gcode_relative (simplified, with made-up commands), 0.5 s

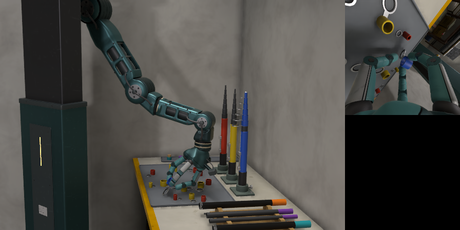R 124 -346 48, -52 44 -73, -56 47 68, 29, tips 0 -21 151, 20 12 152, -20 12 152. Base. Camera -1062 -1232 548, 79 59 -17, 61 -80 1

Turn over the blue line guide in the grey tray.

G91 G1 X11.1 Y-8.4 Z-7.3 A-5.7 B-6.7 C0.3 S13.3
M100 (index) 0.6 1.8 0.7
M100 (middle) -0.1 1.1 0.2
